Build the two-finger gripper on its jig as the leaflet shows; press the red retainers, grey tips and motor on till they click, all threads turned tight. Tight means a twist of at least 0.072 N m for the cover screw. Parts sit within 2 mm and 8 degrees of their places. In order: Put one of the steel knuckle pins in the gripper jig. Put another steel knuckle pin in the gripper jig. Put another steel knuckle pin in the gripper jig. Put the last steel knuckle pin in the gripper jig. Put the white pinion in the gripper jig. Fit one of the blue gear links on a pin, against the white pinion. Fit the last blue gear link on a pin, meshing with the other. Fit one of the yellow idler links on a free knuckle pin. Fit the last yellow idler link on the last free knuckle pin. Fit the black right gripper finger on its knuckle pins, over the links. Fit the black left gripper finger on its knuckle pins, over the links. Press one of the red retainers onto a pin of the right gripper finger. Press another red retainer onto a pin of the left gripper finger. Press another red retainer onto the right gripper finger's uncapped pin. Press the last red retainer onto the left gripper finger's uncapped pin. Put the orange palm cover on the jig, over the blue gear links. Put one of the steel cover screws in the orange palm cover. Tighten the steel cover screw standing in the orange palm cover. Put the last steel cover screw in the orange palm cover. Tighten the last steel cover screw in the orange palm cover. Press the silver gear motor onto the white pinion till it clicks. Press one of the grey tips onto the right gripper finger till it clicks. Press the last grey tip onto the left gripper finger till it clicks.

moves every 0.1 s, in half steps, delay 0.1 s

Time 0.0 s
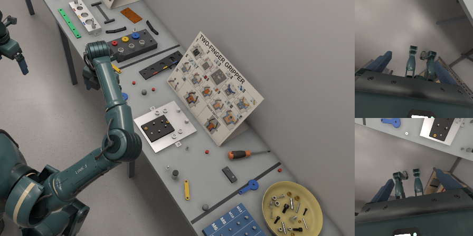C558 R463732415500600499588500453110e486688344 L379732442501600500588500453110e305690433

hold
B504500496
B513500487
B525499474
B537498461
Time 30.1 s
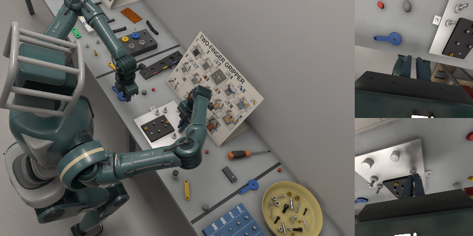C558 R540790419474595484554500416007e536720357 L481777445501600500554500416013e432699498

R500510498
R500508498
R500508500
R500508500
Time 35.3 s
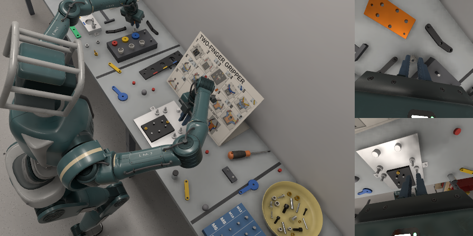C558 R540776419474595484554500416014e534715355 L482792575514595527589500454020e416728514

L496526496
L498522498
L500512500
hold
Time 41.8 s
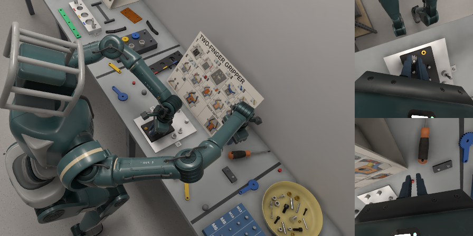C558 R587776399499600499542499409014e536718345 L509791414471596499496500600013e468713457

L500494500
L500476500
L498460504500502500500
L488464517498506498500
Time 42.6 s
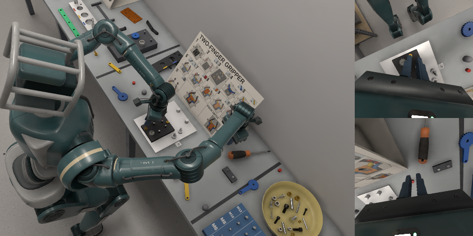C558 R587776399499600499542499409014e536718345 L501784427478597499513504599013e459704472

L436500590493538487500e424474595
L434500592493540487500e416480590
L434502592495538486500
L434502590497538488500
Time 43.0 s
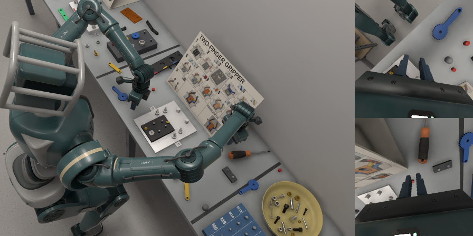C558 R587776399499600499542499409014e536718345 L486784447489599499542506590028e440700493

L436500590497538488500
L440500586497536488500
L447502577499532490500e400514547
L457508560501526492500
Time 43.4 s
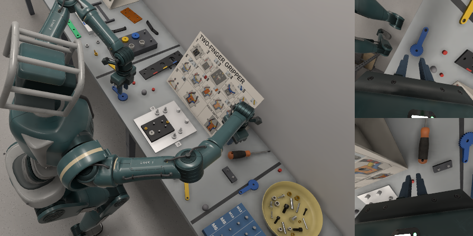C558 R587776399499600499542499409014e536718345 L473784465498600499566502575028e417703507

L470518543502518496500
L482528526500510498500
L493534511
L498530504502502500500
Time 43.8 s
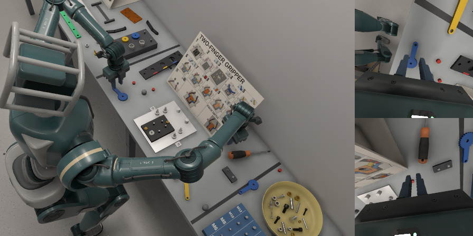C558 R587776399499600499542499409014e536718345 L468790471501600499573500569028e409708511

L500522500
L500512500
hold
hold
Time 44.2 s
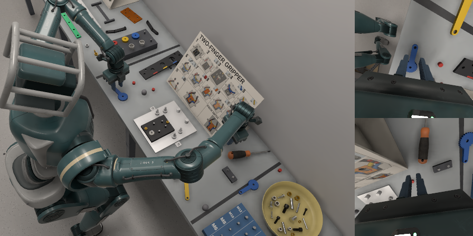C558 R587776399499600499542499409014e536718345 L468793471501600500573499568028e411709511

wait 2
L502516496
L501532494
L500534496e513526507
L500524498500498500500e505530510
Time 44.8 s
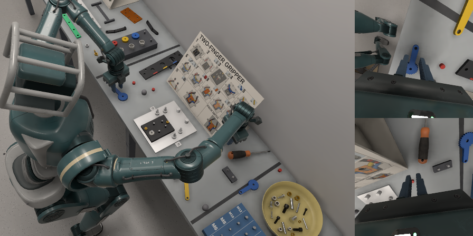C558 R587776399499600499542499409014e536718345 L468797471501600500573500568028e413712512

L500514500e501516506
hold
hold
L500498500500500500472
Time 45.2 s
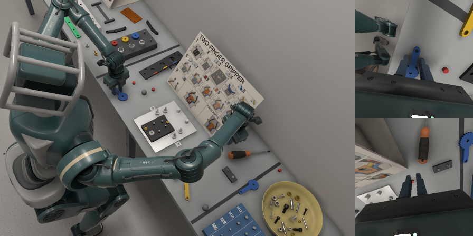C558 R587776399499600499542499409014e536718345 L468800471501600500572500569028e413714512

hold
hold
hold
hold
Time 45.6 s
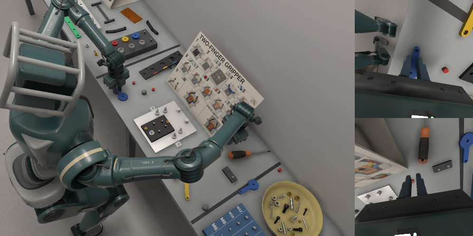C558 R587776399499600499542499409014e536718345 L468800471501600500572500569015e413714512

hold
L500482500
L500464500
L502452498500502500500
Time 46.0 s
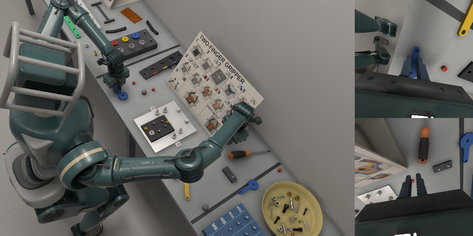C558 R587776399499600499542499409014e536718345 L468796471501600500572499569015e412712512

L507448493500506500500
L530454475500520500500
L558464455500536500500
L581480438500548502500e597484461
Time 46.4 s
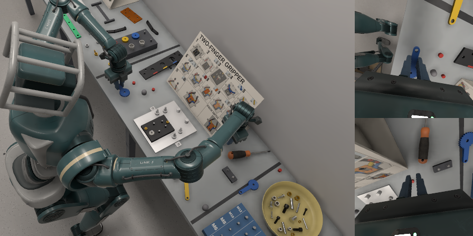C558 R587776399499600499542499409014e536718345 L475786465501600500582499557015e418708509

L590494430500554500500e608494450
L594500425498558498500e604506446
L596500425498558498500
L592500429498556498500
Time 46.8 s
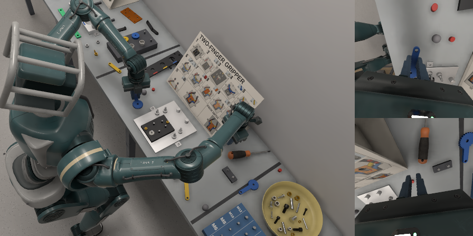C558 R587776399499600499542499409014e536718345 L495785450500600500598500518015e441709497

L586502434500552498500
L573502443500544498500
L556502457500536498500
L536506475500522498500
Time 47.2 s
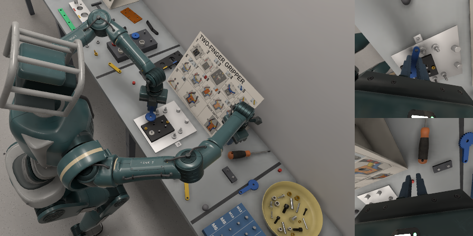C558 R587776399499600499542499409014e536718345 L512785437500600500599500483015e456714485

L519512488500510500500
L508508495500504500500
hold
hold
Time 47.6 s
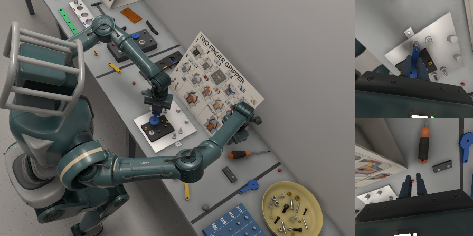C558 R587776399499600499542499409014e536718345 L514786435500600500598500478015e458715482

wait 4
L500504500
L500508502
L500510502500500498500
L500510500
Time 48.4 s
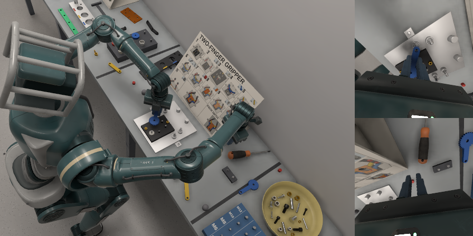C558 R587776399499600499542499409014e536718345 L514788435500600500598499479015e458716483

L500510500
L500510500
L500510500
L500510500
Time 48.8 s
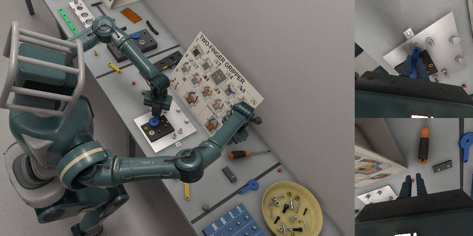C558 R587776399499600499542499409014e536718345 L514790435501600500598499479015e458717483

L500510500
L500510500
L500510500
L500510500
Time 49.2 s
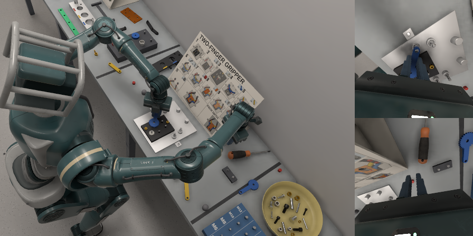C558 R587776399499600499542499409014e536718345 L514792436501600500598499479015e458718483

L500510500
L500510500
L500508500
hold
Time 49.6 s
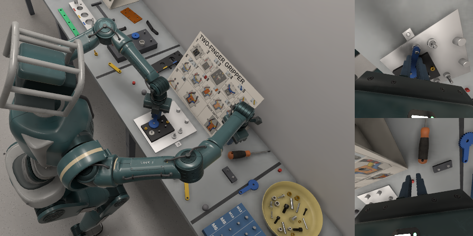C558 R587776399499600499542499409014e536718345 L514794435501600500598499479015e459719483

hold
L500500500
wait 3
L500500500500500500510
L500500500500500500507
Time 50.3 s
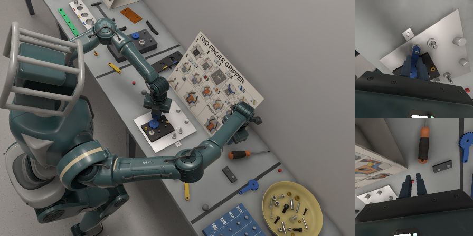C558 R587776399499600499542499409014e536718345 L514794435501600500598499479015e459719483

hold
hold
R500500500500502500515
R503502494502512498500 L500488500
R507504485502526498500 L500472500
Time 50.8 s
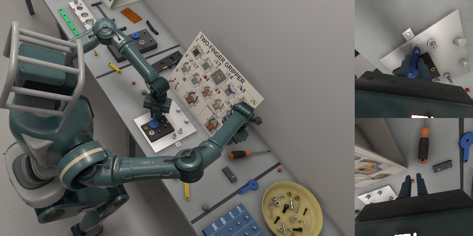C558 R587777399500600499539499408024e536718344 L514793435501600500598499479022e458719483

R512506475504546496500 L500460500
R515508468506564495500 L500454500
R519510462508576495500 L500450500
R520512460510580495500 L500450500
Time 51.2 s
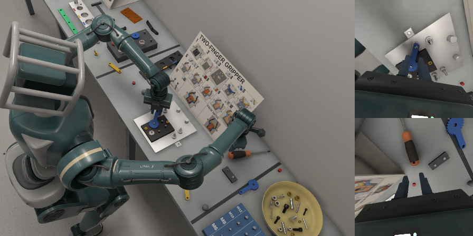C558 R590778392503600502494502400029e536718337 L514783435501600500598498479022e457714483

R520512460510580495500 L500460500
R520510460510578495500e493496467 L500474500
R520510460512580495500e493494467 L500488500
R520512460512580497500
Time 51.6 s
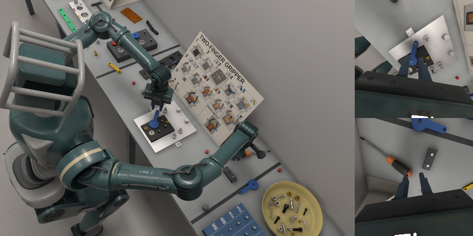C558 R595781383510599506438511422029e534718329 L514777435501600500598499479022e456711483

R520512460514578499500
R518512460514578499500 L500500500
R518510460516580499500
R520510460516580501500
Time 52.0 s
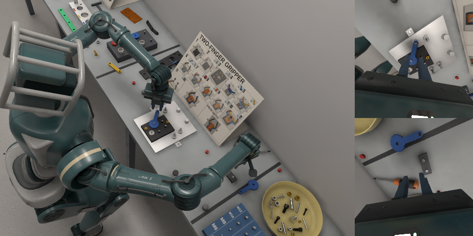C558 R599783374515598509405517473029e533720322 L514777435501600500598499479022e456711483

R520512460518578500500
R520512460518578500500
R520510458520578502500
R520510460520578502500
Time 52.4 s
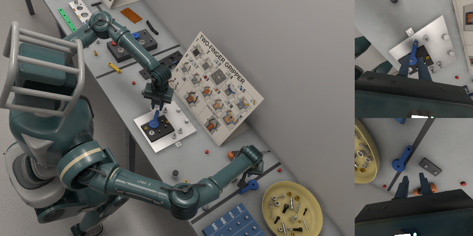C558 R604786365520597512407515534029e531722317 L514777435501600500598499479022e456711483

R519512462520576502500
R519510462520572502500
R517510466518562502500
R512510473516550503500
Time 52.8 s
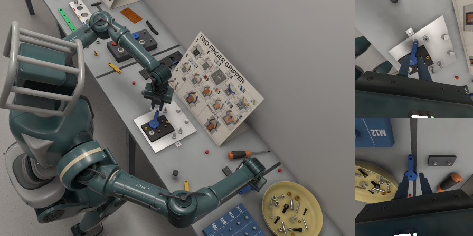C558 R608788357525596514438505578029e530724312 L514777435501600500598499479022e456711483

R507514485510530501500
R503520494504512502500
R502516498
R500506500500500500500
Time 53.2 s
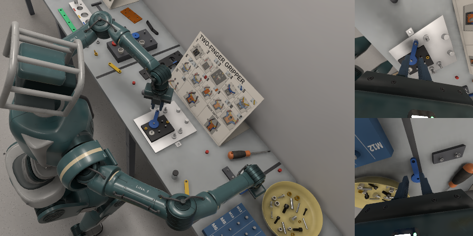C558 R609792355526595515450500586029e530726312 L514777435501600500598499479022e456711483

hold
hold
hold
R498510504
R495522509500500502500
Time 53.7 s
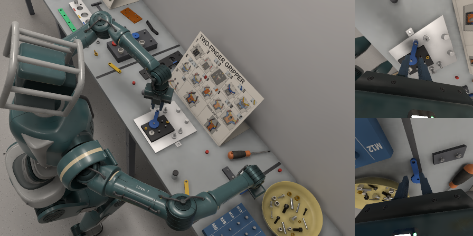C558 R609793355526595515450501586029e530726312 L514777435501600500598499479022e456711483

R493528507
R496526504
R498520502
R498514502
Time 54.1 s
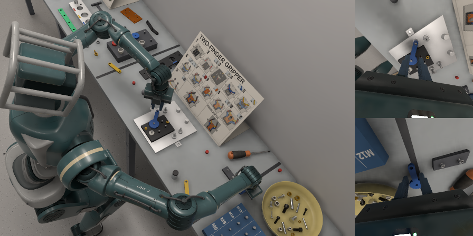C558 R608798356525596515450500587029e530728312 L514777435501600500598499479022e456711483

R500508500502498500500
R500502500
hold
R500500500500500500472
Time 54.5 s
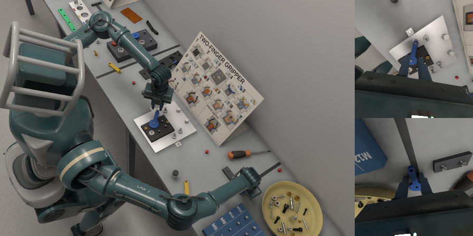C558 R608799357525596516449499586028e530728312 L514777435501600500598499479022e456711483

hold
R500500500
hold
hold
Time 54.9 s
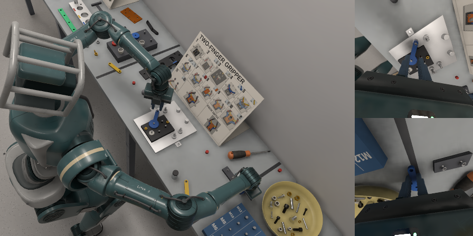C558 R608799357525596516449499586015e530728312 L514777435501600500598499479022e456711483

hold
R500482500 L484500505
R500464500 L463500511
R498448500 L438500520502500500500
R494444503498496502500 L418500526
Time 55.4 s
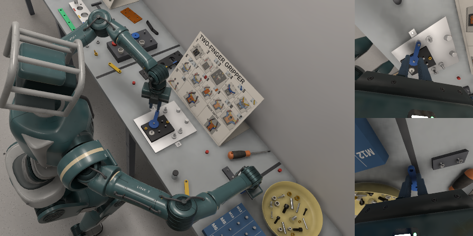C558 R608794357525596516449499586015e530726311 L508777437501600500598499479022e451710488

R476444518492480503500 L410498528e440482550
R453450536488460503500 L414498528500500502500e442482543
R430470551486442505500 L428500523
R417492562485430507500e498482504 L443500517
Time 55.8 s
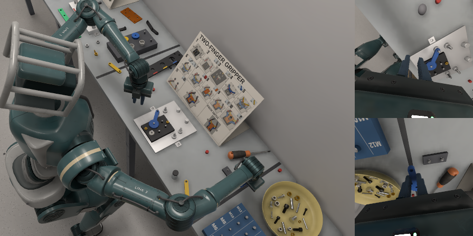C558 R600782362520597515432503573015e528722310 L490777443501600500598499479022e439706498

R412502566485424507500 L461500512
R408502567487422507500 L477500508
R407502565491422509500 L488500503
R409502564493422511500
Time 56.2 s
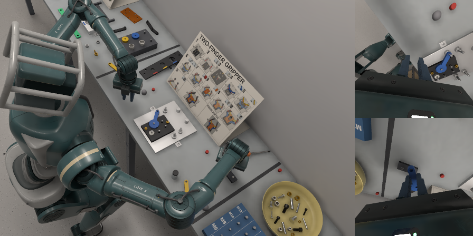C558 R580782376508599512403505523015e529720312 L482777445501600500598499479022e434706501

R410500566495422511500
R408500567497422510500e511488533
R408502567501422510500e511490535
R410500566505422510500e514496541
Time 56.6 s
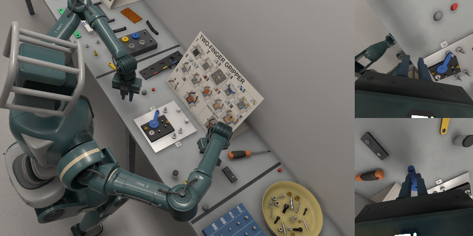C558 R557782392492599509410497457015e531718319 L482777445501600500598499479022e434706501

R409500564507424511500e514498543
R411500564509424513500e514502547
R413500562511426511500e512502547
R421500557511434511500
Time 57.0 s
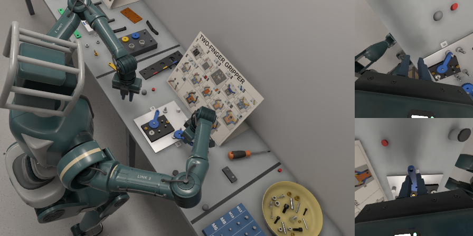C558 R540782405480598507444494418015e534718329 L482777445501600500598499479022e434706501

R434502546511446509500
R453508534511460507500
R474516518507478505500
R491520507
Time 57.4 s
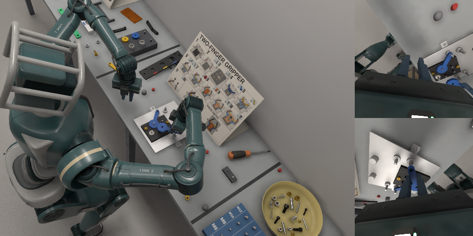C558 R527784414472596505478499403015e536720337 L482777445501600500598499479022e434706501

R500514502
R502506500500500500500
hold
hold
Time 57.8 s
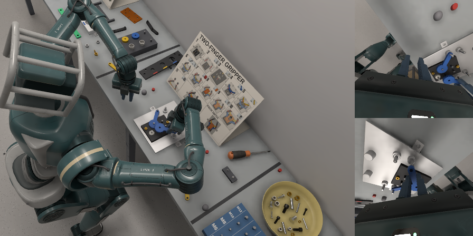C558 R527786414471596505479499402015e536721337 L482777445501600500598499479022e434706501

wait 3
R498500500
R498504498502498502500
R498508498
R500510498
R500510500
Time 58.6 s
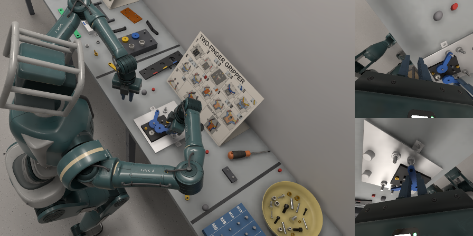C558 R526787414471595506480500402015e536722336 L482777445501600500598499479022e434706501

R500510500
R500510500
R500510500
R500510500
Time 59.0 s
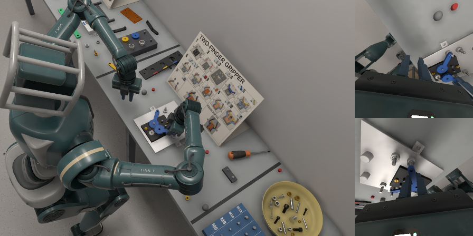C558 R527789414471595506480500402015e537723337 L482777445501600500598499479022e434706501

R500510500
R500512500
R500510500
R500510500
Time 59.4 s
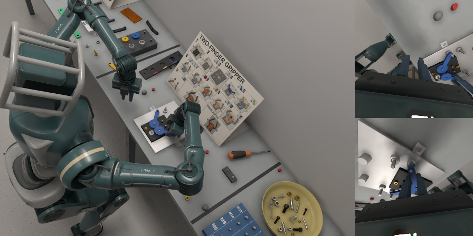C558 R527792414471595506480500402015e537724337 L482777445501600500598499479022e434706501

R500510500
R500508500
hold
hold
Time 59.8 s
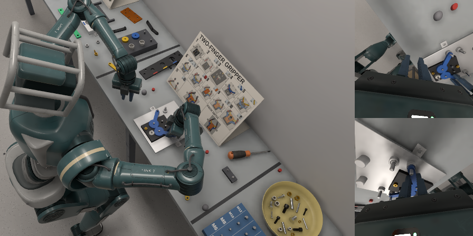C558 R527793414470595506480500402015e537725337 L482777445501600500598499479022e434706501

R500502500500500500510
R500502500500500500507
hold
R500500500500500498500
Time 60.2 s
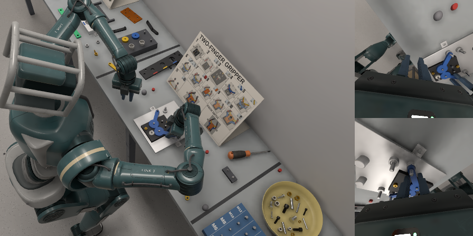C558 R526794414470595506480500402022e537725337 L482777445501600500598499479022e434706501

hold
hold
R500484500
R500466498e496478496
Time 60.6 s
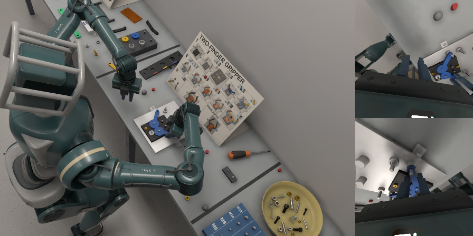C558 R527792414471595506480500402022e537724337 L482777445501600500598499479022e434706501

R503456490498506500500
R508458475494516499500
R519474440489536495500
R530492405483556491506
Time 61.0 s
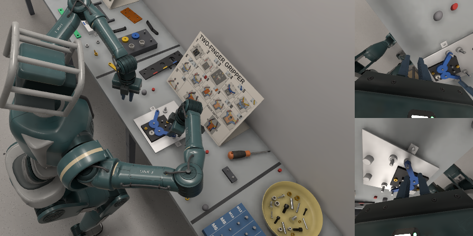C558 R529784407474596505466496406022e535720330 L482777445501600500598499479022e434707501

R534500388481568490500
R536502386483570488500e463506401
R536502386485570487500e455512402
R536502386485570487500e451524408
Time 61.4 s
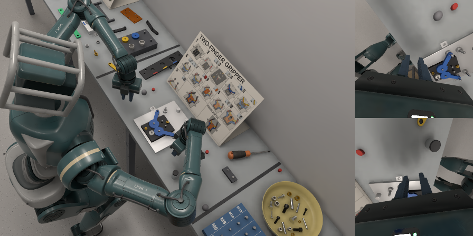C558 R537784382485599504423491437028e527721307 L482777445501600500598499479022e434706501

R536502388487570487500e448536414
R534502392491566487500e442542419
R530502407493556489500
R523508426495546490500
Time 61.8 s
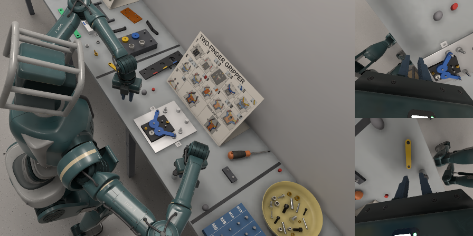C558 R544785359496600502402496481028e515730290 L482777445501600500598499479022e434706501

R516522454495530494500
R508532477498514496500
R505532491
R502524498
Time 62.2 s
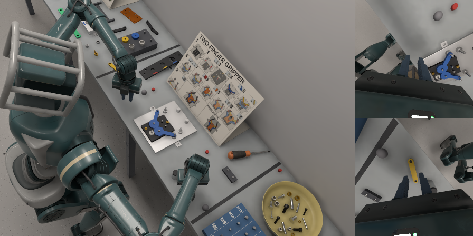C558 R546791353499600501400499496028e511734286 L482777445501600500598499479022e434706501

R500512500
hold
R500500500
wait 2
R500512502
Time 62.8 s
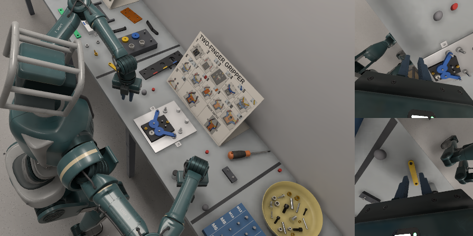C558 R546792353499600501400499496028e511734286 L482777445501600500598499479022e434706501

R500524504498502500500
R500528502
R500526502
R500520502
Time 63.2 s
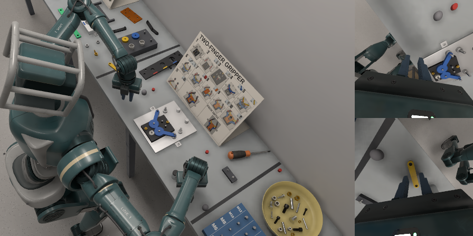C558 R546797353499600500400499497028e512734287 L482777445501600500598499479022e434706501

R500514500
hold
R502502500
R500500500500500500472
